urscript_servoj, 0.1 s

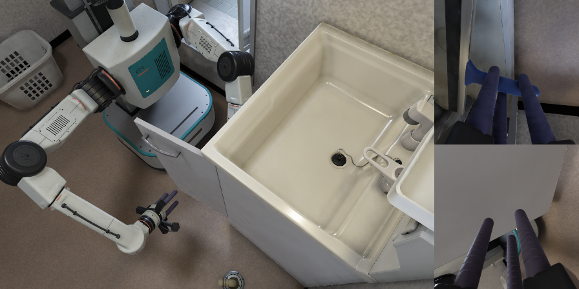R joints 141 55 3 99 23 -83 124, 484 -316 425, -21 80 -56, 76 -23 -61, 42. L joints 100 -11 34 70 95 61 -26, 645 -19 204, 16 23 -96, -97 -15 -19, 37. Torso joints 209. Camera 907 -392 1507, -36 29 -89, 75 65 -9
servoj([2.4575, 0.9627, 0.0497, 1.7255, 0.3962, -1.4419, 2.1606]) # right
rq_move(162) # right
servoj([1.7529, -0.1876, 0.6003, 1.2189, 1.6619, 1.0568, -0.4593]) # left
rq_move(174) # left
set_torso([0.209])

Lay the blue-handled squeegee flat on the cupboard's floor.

servoj([2.4558, 0.9628, 0.0508, 1.7247, 0.3971, -1.4436, 2.1607]) # right
servoj([1.6473, -0.1777, 0.6282, 1.0375, 1.7168, 1.1148, -0.7038]) # left
rq_move(194) # left
